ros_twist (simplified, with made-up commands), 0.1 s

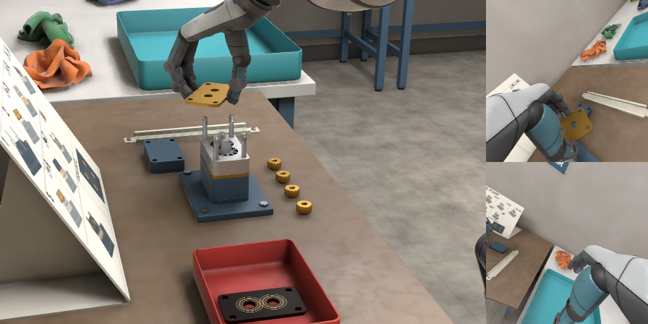R 545 -429 444, 0 0 -100, 100 0 0, 119, tips 21 -14 152, 30 130 154, 6 130 155. L 718 62 150, 3 -2 -100, -90 43 -3, 54, tips 22 -19 153, 34 -94 155, 9 -94 155. Camera 837 1342 585, -12 -91 -40, -99 13 1

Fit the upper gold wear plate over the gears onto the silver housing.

right_twist: {linear: {x: -0.001, y: 0.000, z: 0.000}, angular: {x: 0.00, y: 0.00, z: 0.00}}
right_gripper: {position: 0.119}
right_thumb: {thumb_x: 0.000, thumb_y: 0.000, thumb_z: 0.000}
right_index: {index_x: 0.000, index_y: 0.000, index_z: 0.000}
right_middle: {middle_x: 0.000, middle_y: 0.000, middle_z: 0.000}
left_twist: {linear: {x: -0.021, y: 0.158, z: 0.000}, angular: {x: -0.01, y: -0.01, z: 0.68}}
left_gripper: {position: 0.039}
left_thumb: {thumb_x: 0.000, thumb_y: 0.000, thumb_z: 0.000}
left_index: {index_x: 0.000, index_y: 0.000, index_z: 0.000}
left_middle: {middle_x: 0.000, middle_y: 0.000, middle_z: 0.000}
